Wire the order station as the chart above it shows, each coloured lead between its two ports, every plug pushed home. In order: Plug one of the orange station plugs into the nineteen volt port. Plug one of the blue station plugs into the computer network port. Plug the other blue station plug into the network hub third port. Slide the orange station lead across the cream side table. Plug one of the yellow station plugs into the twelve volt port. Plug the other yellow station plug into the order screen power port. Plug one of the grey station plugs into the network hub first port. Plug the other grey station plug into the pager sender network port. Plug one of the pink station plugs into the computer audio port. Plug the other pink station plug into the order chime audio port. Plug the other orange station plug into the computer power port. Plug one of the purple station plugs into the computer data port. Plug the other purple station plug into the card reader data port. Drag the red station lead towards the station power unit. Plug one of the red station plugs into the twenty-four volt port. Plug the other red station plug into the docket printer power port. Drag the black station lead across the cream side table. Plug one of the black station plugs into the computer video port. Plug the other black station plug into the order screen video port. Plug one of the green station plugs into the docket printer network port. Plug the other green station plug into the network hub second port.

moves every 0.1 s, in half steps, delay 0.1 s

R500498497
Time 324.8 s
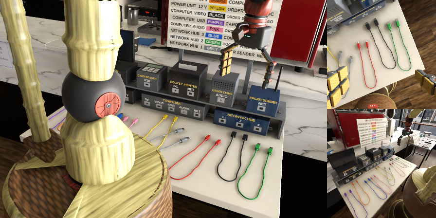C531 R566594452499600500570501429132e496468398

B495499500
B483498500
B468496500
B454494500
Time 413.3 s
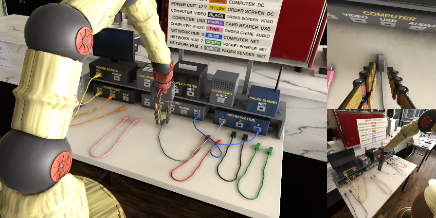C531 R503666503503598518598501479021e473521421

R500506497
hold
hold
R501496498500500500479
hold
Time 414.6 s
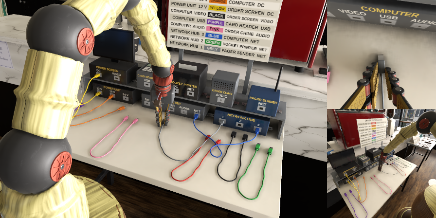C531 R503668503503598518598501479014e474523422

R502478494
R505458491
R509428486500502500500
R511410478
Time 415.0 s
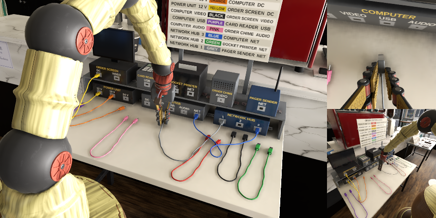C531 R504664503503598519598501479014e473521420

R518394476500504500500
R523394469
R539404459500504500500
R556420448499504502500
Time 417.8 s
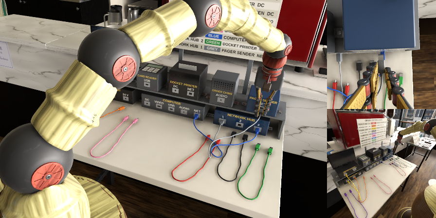C531 R598637480506598518593501463014e516532405

Re510510513
hold
R499496502
R499496504
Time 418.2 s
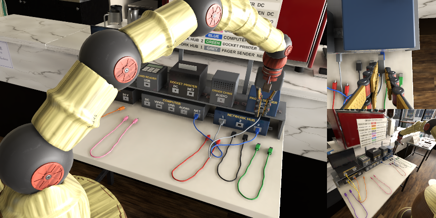C531 R598638480506598518593501463014e516532405

R502496510
R504496511
R505496512
R504494514
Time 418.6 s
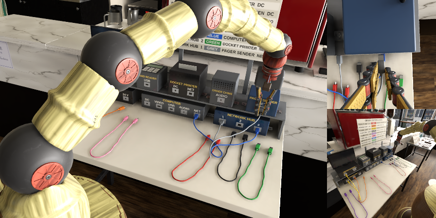C531 R598638482506598518593501463014e517534406

R507496516
R508496519
R506496515
R507496516
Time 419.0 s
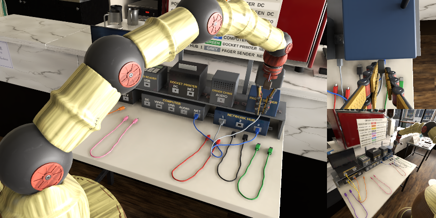C531 R599638484505598517593501463014e518537408

hold
hold
R503496505
R500496497
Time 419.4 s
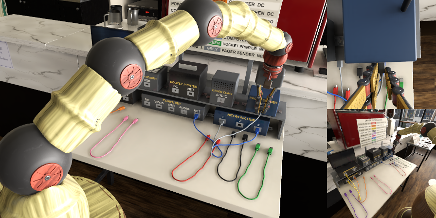C531 R600638485505598517593501463014e519539409

R498496496
hold
R498494496
hold
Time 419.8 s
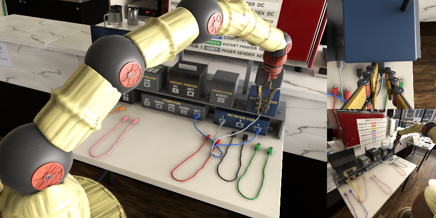C531 R600638485506598518593501463014e518537408

hold
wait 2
R498492496
hold
hold
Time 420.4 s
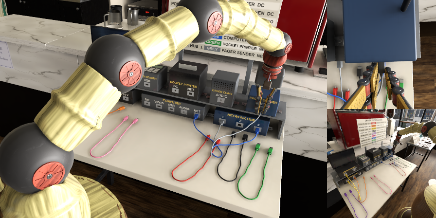C531 R600638485506598518593501463014e518536408

R497492495500500500511
hold
hold
hold
hold
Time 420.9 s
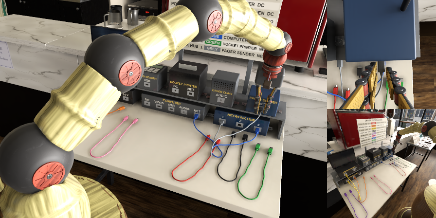C531 R599637485506598518593501463023e517535408

hold
R497490497
R489472491
R466458490
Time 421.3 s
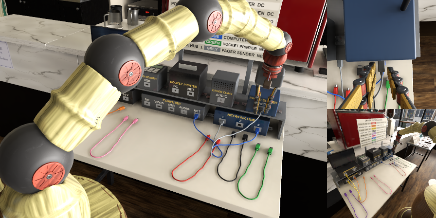C531 R599636485506598518593501463025e517536408

R436456496
R407468506500500500511
R393482513
R387494518
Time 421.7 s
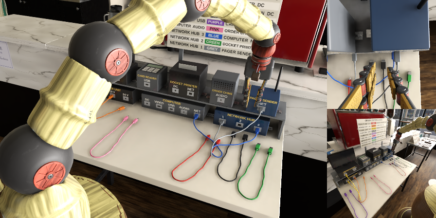C531 R588629485507598518593501463025e509524405

R388496519
R388496519
R389496518
R388496516
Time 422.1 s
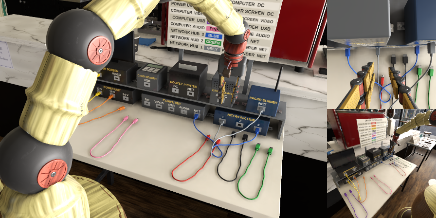C531 R562629489507598518593500463035e497515405

R388498516
R388496516
R388496516
R389496518
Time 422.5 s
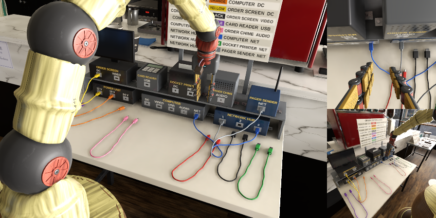C531 R539629493507598518593500463036e485508405

R389496518
R389498518
R387496518
R387496518
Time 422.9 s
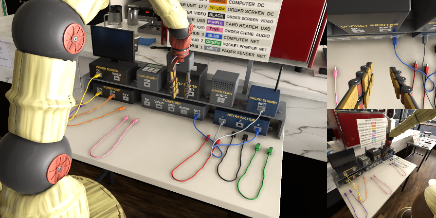C531 R517629498507598518593500462036e474504405

R389496518
R389496518
R389496518
R388498516
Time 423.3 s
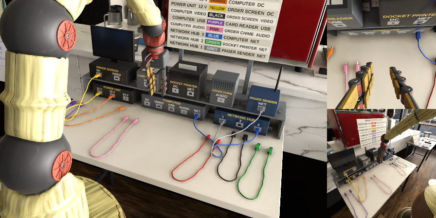C531 R494629502507598518593500463036e463502406

R389496518
R391502516
R395516517
R412542513
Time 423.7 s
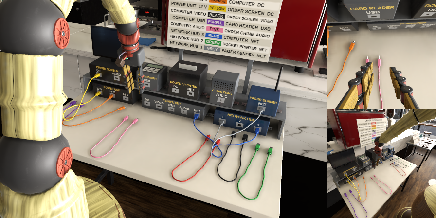C531 R471630506507598517593500462036e454501408

R437570510
R465590505
R484596500
R498578496
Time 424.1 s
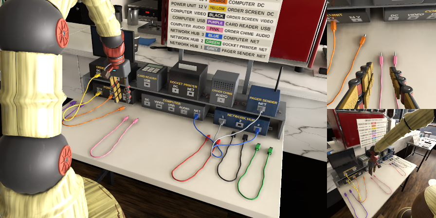C531 R460643508507598517593500462036e448507415

R502556494
R503528497
R503510497
hold
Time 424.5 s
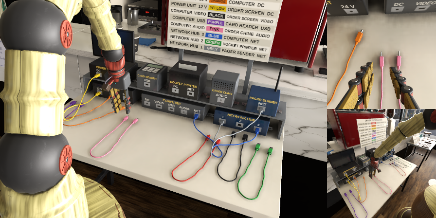C531 R459656508507598517593500463036e449514420

hold
R500498497
hold
hold
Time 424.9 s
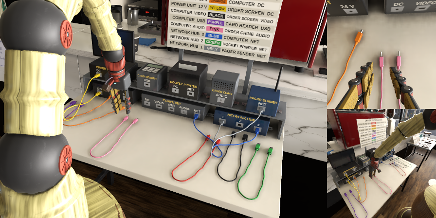C531 R460656508506598517593501463036e449514421

R501498498
Re502504520
R501498498
hold
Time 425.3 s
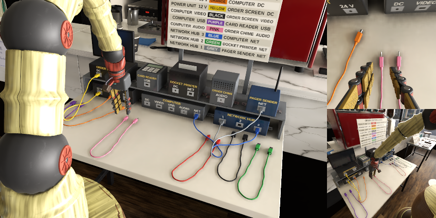C531 R460657508506598517593501463036e449514421

hold
R500510500500500500481
R502526504
R502542504
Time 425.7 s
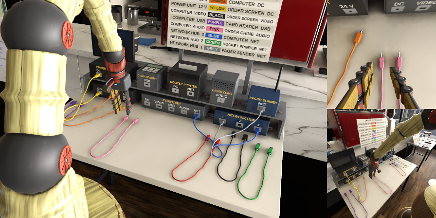C531 R460658509506598517593501463036e449514422

R503544503
R501536498
R501520498
R500506497
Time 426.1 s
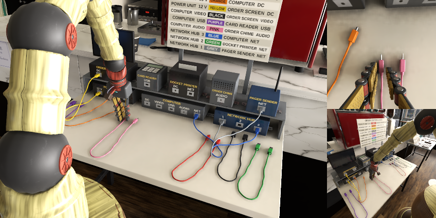C531 R460667510506598517593500463017e450520427

hold
hold
R500496497500500500483
hold
R500498500
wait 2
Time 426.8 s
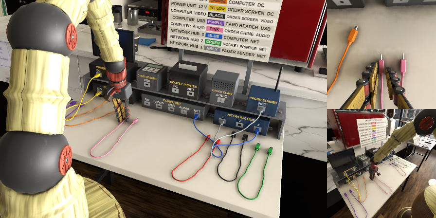C531 R460668510506598517593500463017e450521427

hold
R500496497
hold
hold
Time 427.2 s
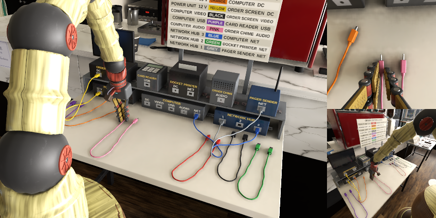C531 R460668510506598517593500463010e450521427

hold
hold
hold
R500494497
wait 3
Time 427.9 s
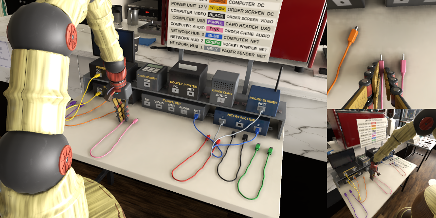C531 R460668510506598517593500463010e450521427

R500476497
R503454497
R507424498
R516410493
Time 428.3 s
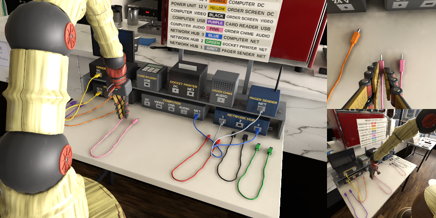C531 R460664510507598518593501463010e450518425

R542410490
R568426486
R594454484
R607478480
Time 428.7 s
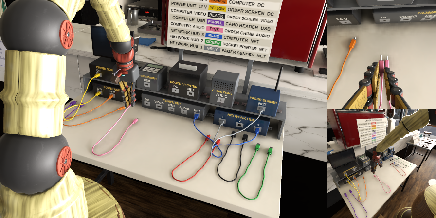C531 R470646508506598518593501463010e453510417

R613494479
R613496479
R612496478
R612498478
